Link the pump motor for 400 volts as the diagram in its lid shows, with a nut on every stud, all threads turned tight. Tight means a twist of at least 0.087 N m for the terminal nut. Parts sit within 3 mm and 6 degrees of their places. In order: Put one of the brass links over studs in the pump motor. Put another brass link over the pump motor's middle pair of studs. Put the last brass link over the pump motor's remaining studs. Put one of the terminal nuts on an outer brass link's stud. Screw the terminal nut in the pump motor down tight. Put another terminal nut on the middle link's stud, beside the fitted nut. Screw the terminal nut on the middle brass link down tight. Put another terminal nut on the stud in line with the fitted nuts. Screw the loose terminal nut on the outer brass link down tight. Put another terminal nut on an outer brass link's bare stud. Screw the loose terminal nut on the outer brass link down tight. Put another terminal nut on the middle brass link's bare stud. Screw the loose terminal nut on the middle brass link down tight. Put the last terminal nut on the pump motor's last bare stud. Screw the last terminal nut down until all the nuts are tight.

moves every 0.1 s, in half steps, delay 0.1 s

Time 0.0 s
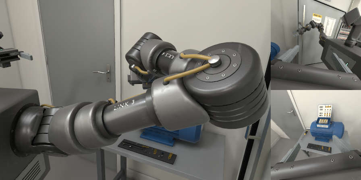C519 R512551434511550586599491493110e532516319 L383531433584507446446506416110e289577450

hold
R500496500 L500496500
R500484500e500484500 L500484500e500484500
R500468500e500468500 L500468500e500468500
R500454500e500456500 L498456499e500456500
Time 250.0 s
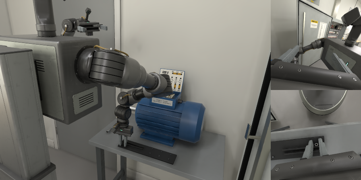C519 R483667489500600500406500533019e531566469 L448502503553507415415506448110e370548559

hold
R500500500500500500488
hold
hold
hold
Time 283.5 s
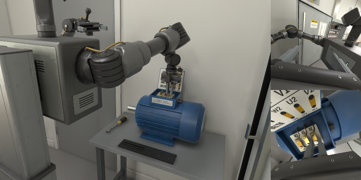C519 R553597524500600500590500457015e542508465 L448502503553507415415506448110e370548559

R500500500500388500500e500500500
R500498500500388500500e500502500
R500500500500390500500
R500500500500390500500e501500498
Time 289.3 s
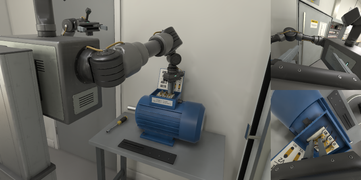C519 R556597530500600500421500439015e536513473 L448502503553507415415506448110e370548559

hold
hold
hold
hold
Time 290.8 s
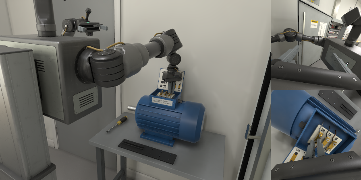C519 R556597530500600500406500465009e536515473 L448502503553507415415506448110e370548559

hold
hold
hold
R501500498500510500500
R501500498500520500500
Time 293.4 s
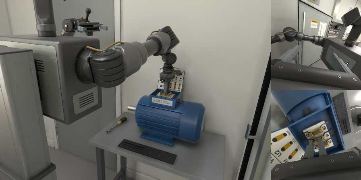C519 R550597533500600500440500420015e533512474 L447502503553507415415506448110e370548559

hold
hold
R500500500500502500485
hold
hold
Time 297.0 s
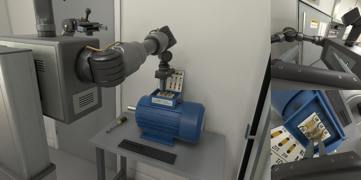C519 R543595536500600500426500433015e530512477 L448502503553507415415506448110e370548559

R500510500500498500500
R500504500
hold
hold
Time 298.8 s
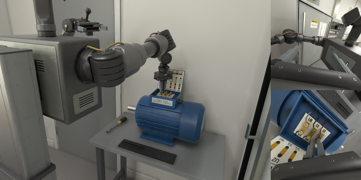C519 R543597536500600500410500456009e530515477 L447502503553507415415506448110e370548559

hold
hold
hold
R500500500500510500500
R500500500500520500500e501492498
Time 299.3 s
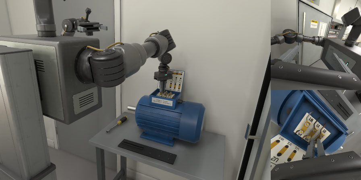C519 R543597536501600500411500455009e530515477 L448502503553507415415506448110e370548559

R500500500500516500500
hold
hold
R500500500500502500510
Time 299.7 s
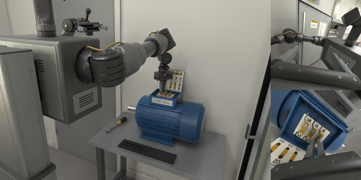C519 R543597536500600500408500461009e530514477 L448502503553507415415506448110e370548559

R500500500500502500506
hold
hold
R498496499
R498482499
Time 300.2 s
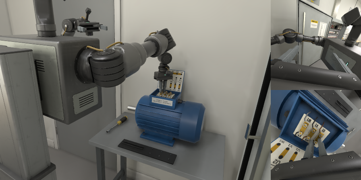C519 R543597536500600500408500462015e530514477 L448502503553507415415506448110e370548559

R501462498
R502438492505500497500
R500424484510500494540e538430450
R501416471517500490540e560422423
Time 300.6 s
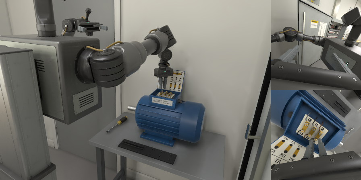C519 R543588536502600502407503462015e534505472 L447502503553507415415506448110e370548559

R502420459524500488540e568428408
R504422455528500487528e568442400
R500428454528500487500
R498442460524500488500
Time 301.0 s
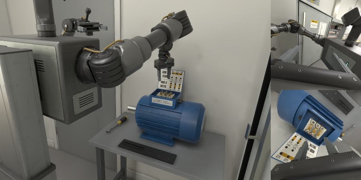C519 R544569526512597522409520465060e547492452 L448502503553507415415506448110e370548559

R499456471517498490500
R499470481512498493500
R499482489507500496500
R502492494
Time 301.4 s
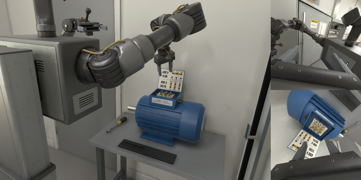C519 R544562522518593532410529467060e552489443 L447502503553507415415506448110e370548559

hold
hold
hold
hold
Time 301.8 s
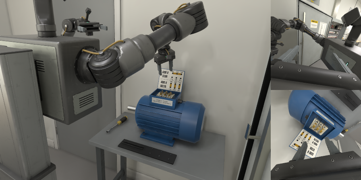C519 R544562521518593532410529467060e552489442 L448502503553507415415506448110e370548559

hold
hold
hold
hold
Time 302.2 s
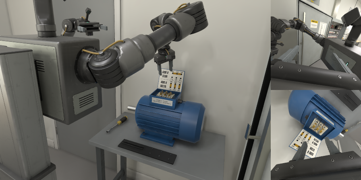C519 R544562521518593532410529467060e552489443 L448502503553507415415506448110e370548559

hold
hold
hold
hold
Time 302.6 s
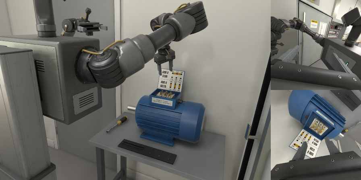C519 R544562521518593532410529467060e552489443 L448502503553507415415506448110e370548559

done
